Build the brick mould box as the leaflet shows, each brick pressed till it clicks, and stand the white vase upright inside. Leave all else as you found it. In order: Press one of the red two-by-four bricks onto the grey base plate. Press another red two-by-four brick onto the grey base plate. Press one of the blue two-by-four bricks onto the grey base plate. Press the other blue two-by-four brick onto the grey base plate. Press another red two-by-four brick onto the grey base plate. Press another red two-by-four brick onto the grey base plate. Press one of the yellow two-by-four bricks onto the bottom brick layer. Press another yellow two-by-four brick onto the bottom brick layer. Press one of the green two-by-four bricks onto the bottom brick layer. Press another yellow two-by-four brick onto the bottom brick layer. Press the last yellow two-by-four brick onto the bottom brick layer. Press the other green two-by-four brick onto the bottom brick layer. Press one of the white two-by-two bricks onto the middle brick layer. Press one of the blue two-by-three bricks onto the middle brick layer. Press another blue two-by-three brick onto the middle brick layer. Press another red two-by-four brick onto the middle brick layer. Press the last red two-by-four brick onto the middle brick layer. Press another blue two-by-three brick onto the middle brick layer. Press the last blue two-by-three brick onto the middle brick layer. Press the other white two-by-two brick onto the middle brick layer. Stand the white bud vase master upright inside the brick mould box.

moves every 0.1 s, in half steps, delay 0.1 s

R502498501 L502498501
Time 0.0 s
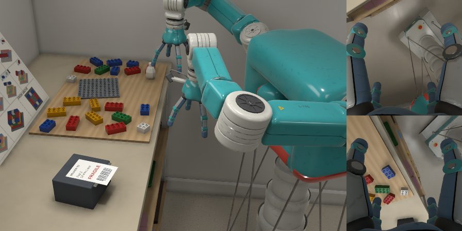C531 R504633569500600500528500404126t500427623i572500623m500572623r428500623e536591634 L519637481500600500473500596126t500573623i573500623m500427623r427500623e536594412

R502492501 L502492501
R503480500e498490499 L503480500e503482500
R503466500e497480500 L503466500e506466499
R503454500e497470500 L502454501e504456501
R502450501e496466499 L502450501e506452502
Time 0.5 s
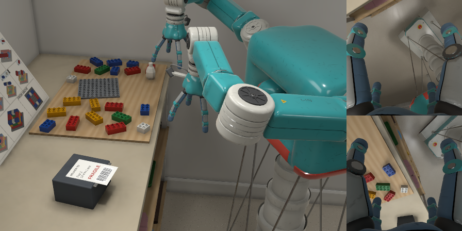C531 R505627569500600500528499404126t500427623i572500623m500572623r428500623e536589633 L519631481500600500473500596126t500573623i573500623m500427623r427500623e537590412

R500452500e498464499 L500452500e506452499
R500462500e500468500 L501462498e503462500
R503464500e500470500 L503464500e503466500
R503464500e500472500 L502464501e502464501
R502466501e500472500 L502466501e503466500
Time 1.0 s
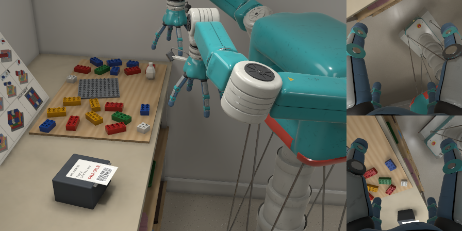C531 R505616569500600500528500404126t500427623i572500623m500572623r428500623e535579633 L519620481500600500473500596126t500573623i573500623m500427623r427500623e538578413

R500466500e500472500 L501466498e500466500
R500464500e498468499 L501464498e503466500
R503464500e500470500 L502464501e503466500
R503466500e500474500 L502466501e502468501
R502470501e497476500 L502470501e502470501
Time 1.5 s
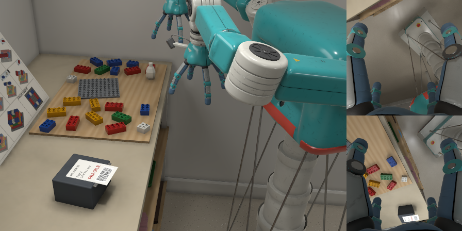C531 R505607569500600500528500404126t500427623i572500623m500572623r428500623e535571633 L519611481500600500473500596126t500573623i573500623m500427623r427500623e539569413

R500474500e499470502 L500474500e501468498
R501482498e502474501 L501482498e500478497
R503492500e502490501 L503492500e500492500
hold
hold
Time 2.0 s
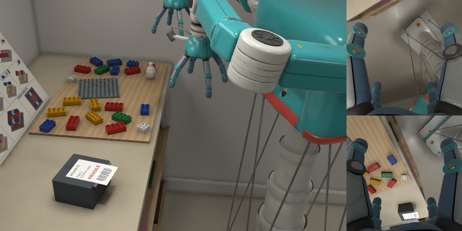C531 R505603569500600500528500404126t500427623i572500623m500572623r428500623e535565633 L519607481500600500473500596126t500573623i573500623m500427623r427500623e539562413

hold
hold
B500500502
B502500507
B505500516
B507500527
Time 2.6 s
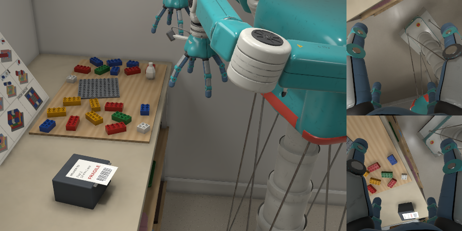C531 R504603569500600500528499404126t500427623i572500623m500572623r428500623e534565633 L519606481500600500472500596126t500573623i573500623m500427623r427500623e539562412

B508501536
R499498499 L501498499 B511502542
B513504547
R497498497 B515505553
B517506557
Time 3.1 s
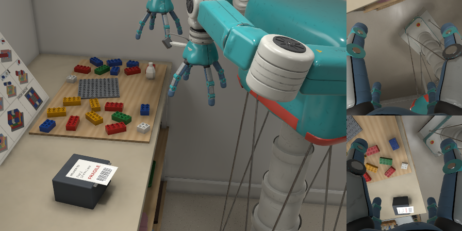C531 R490603552500600500542499409126t500427623i572500623m500572623r428500623e510565620 L518607468500600500458500591126t500573623i573500623m500427623r427500623e548562403

B519508556
B519510555
B520512556
B522514557
R501498497 L501498497 B524517558
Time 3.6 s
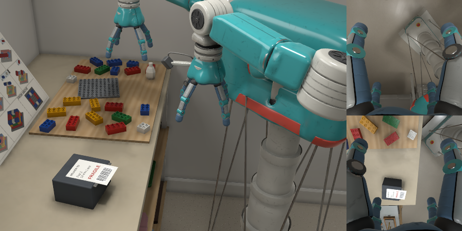C531 R470603517501600500566499425126t500427623i572500623m500572623r428500623e470565587 L520607443500600500435500576126t500573623i573500623m500427623r427500623e568562389

B524518561
B523520561
B522522557
B521524553
B519527551
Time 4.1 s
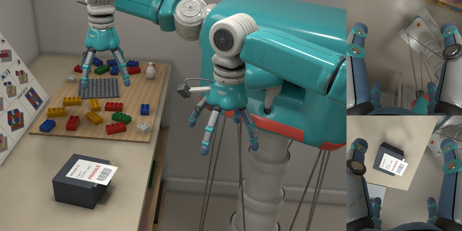C531 R459603472501600500585499447126t500427623i572500623m500572623r428500623e438565539 L529607417500600500415500553126t500573623i573500623m500427623r427500623e590562379

B518528547
B517530541
B515533534
B512534528
B509536521
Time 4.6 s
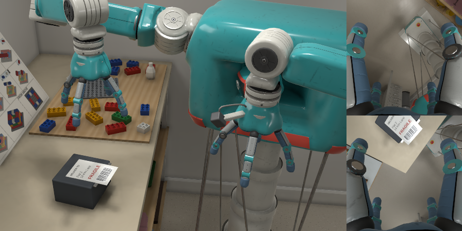C531 R460603430501600500596499472126t500427623i572500623m500572623r428500623e422565487 L542607396500600500404500529126t500573623i573500623m500427623r427500623e612562376

R501496504 B507538513
B505539504
R499498504 B502540495
L499496504 B498541487
B492542484
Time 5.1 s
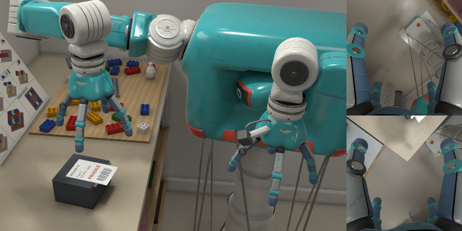C531 R463603416501600501598500480126t500427623i572500623m500572623r428500623e420565475 L547607388500600500402500520126t500573623i573500623m500427623r427500623e616562374

B481540496
B468537521
B458535526
L503496505 B449534526
R501496504 B441533526
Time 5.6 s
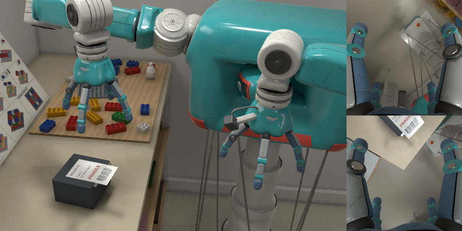C531 R463603434501600500596500474126t500427623i572500623m500572623r428500623e424565493 L545607400500600500404500527126t500573623i573500623m500427623r427500623e614562382

B435531525
R502496502 B432530525
B431529525
B433528525
B438527525
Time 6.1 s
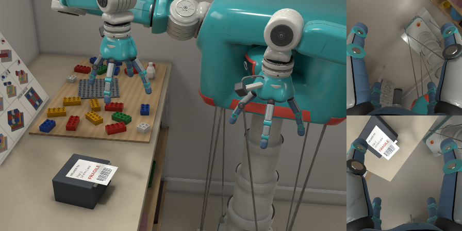C531 R472602465501600500596500474126t500427623i572500623m500572623r428500623e432565524 L554606432500600500404500527126t500573623i573500623m500427623r427500623e623562413

B445526525
B454525525
B465525525
B477525525
B488525522
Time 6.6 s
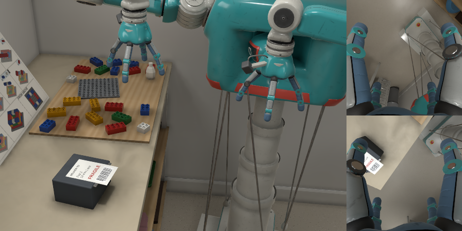C531 R478602489500600500596499474126t500427623i572500623m500572623r428500623e439565547 L561606456500600500404500527126t500573623i573500623m500427623r427500623e630562437

B494525512
L501500496 B496525485
R497498506 B496525459
B496524443
L499496506 B496521438
